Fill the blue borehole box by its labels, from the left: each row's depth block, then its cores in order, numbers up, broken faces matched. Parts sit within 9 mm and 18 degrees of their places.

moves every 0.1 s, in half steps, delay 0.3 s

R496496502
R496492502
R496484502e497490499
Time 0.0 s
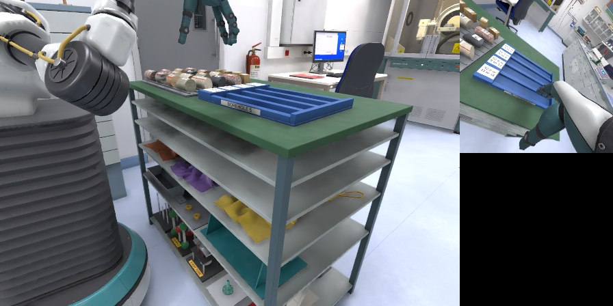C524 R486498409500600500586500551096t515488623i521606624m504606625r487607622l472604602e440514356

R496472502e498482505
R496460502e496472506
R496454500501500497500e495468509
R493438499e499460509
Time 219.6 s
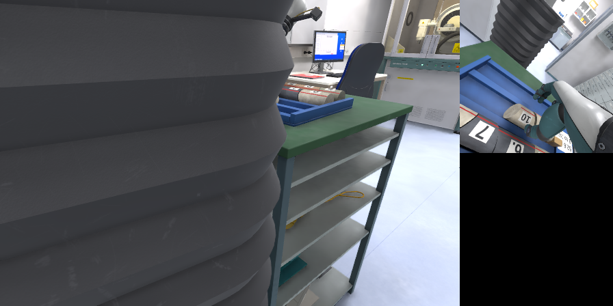C524 R527522442495600496424493435056t515511624i524583625m507582626r490541566l479539559e557465386

R499538494r500500501l500500501
R500536496t500499500
R499528498
R497522499
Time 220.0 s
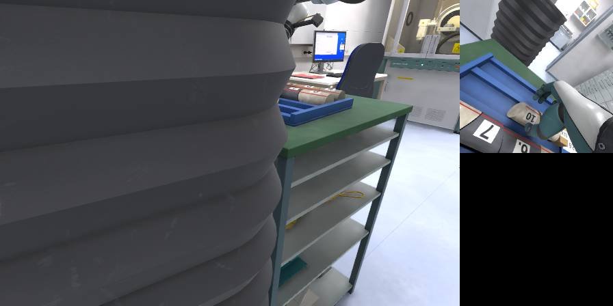C524 R528527442495600496424493435052t515514624i524581625m506581625r490540566l479539559e556467385

R497512499
R497508497
hold
R499498498
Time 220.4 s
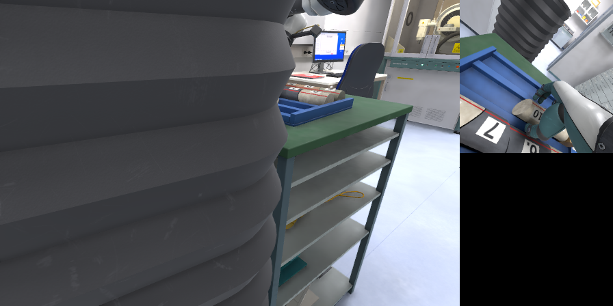C524 R528533441495600496424494435053t515513624i524581625m507581626r490540566l478539560e553472385

hold
hold
hold
Rt500505500i500495500m500494499
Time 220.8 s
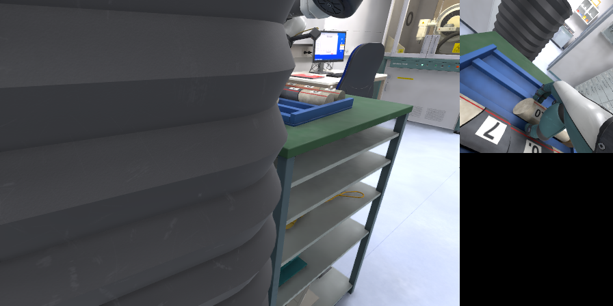C524 R528535441496600496424494435053t515513624i524581625m507581626r490540566l478539560e552473385

hold
Ri500495500m500495500
Rt500499500i499500500m499500500
Rt501512498i499494499m500494498r500500498l500500499
Rt502526494i499488498m500488496r500500497l501500497
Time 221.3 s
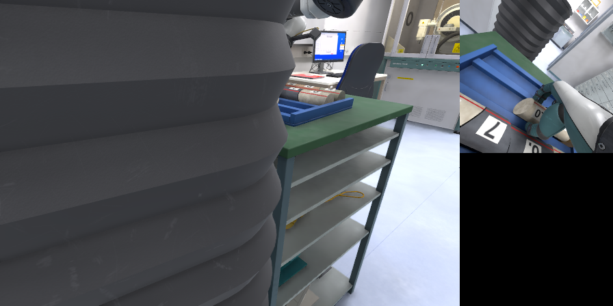C524 R528535441495600496424494435046t515516624i524578625m507578625r490540566l478539560e552473385

Rt503535490i499483497m500483495r500500497
Rr500500497l501501497
Rt503534489i498481496m499481494r500500497
R498496496501500497500m499482495r500500497l500500498
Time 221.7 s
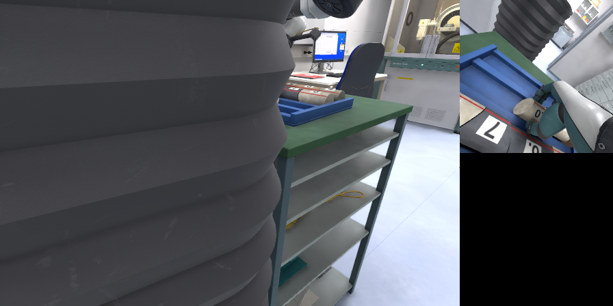C524 R528535441496600496424494435043t515518624i524577625m507577625r490540565l479539559e552473385

R498494496506500493500r500500497l500500498
R497492497509500490500
R494492496513500486500r500501497l500501498
R492492497517500480500
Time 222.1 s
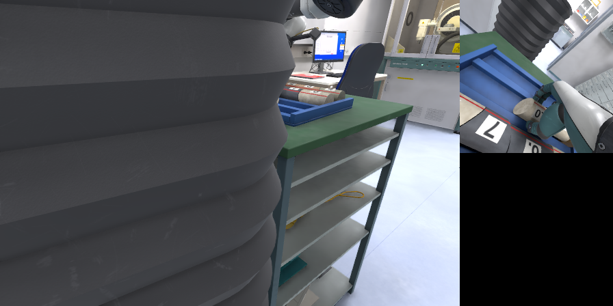C524 R528535441496600496424494435042t515519624i524576625m507576625r490540561l479540555e552473385

R491492495518500477500
R491494493517500480500r499501498l500501498
R491494495514500483500
R492496497512500488500
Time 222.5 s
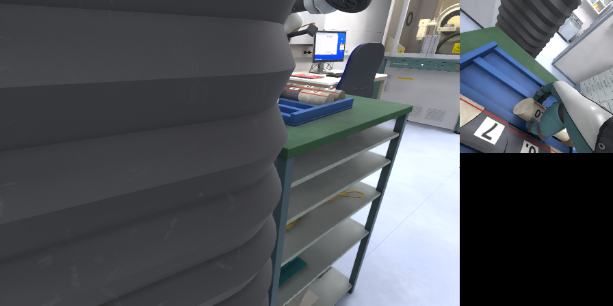C524 R527534441505600504424507435042t515519624i524576625m507576625r491541558l479541553e556470382

hold
R497498499503500497500
hold
hold
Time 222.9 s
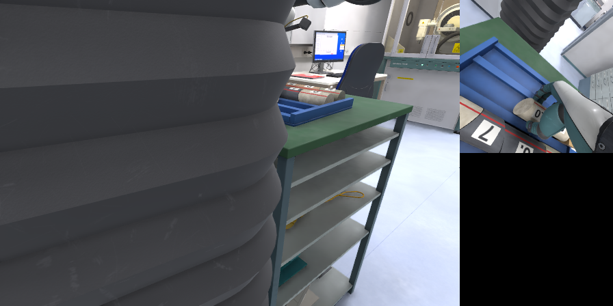C524 R527534441517597514426522437042t515519624i524576625m507576625r490542556l478542551e560468379

hold
R501500502
R502500504
hold
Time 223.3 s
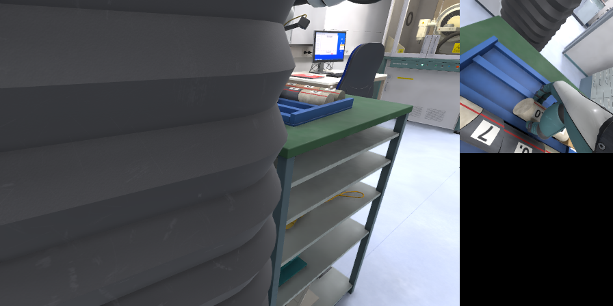C524 R527534441518597515426524437042t515519624i524576625m507576625r490542556l478542551e560467379

hold
hold
Rt501518497i499491499m499491498r500501500
Rt500501500i500499500m500499500r500500499
Rt500498500i500502500m500502500r500499500
